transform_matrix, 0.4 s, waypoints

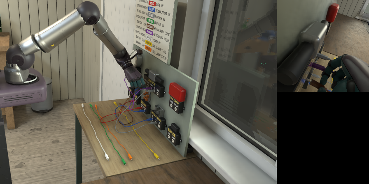R 634 -103 196, 36 -17 -92, -15 -98 12, 0, tips 18 34 107, 21 54 109, 7 45 63, -10 43 56, -22 41 51. Base. Camera -86 -1220 742, 49 78 -39, 86 -50 7
matrix: 0.922 -0.155 0.356 0.634 -0.098 -0.980 -0.173 -0.103 0.375 0.124 -0.919 0.196; gripper: 0.000; thumb: 0.018 0.034 0.107; index: 0.021 0.054 0.109; middle: 0.007 0.045 0.063; ring: -0.010 0.043 0.056; little: -0.022 0.041 0.051
base: 0.000 0.000 0.000

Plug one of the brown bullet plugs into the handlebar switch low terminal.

matrix: 0.921 -0.154 0.357 0.635 -0.098 -0.980 -0.171 -0.103 0.376 0.122 -0.919 0.203; thumb: 0.019 0.046 0.101; index: 0.021 0.043 0.101; ring: -0.010 0.042 0.056; little: -0.021 0.042 0.052
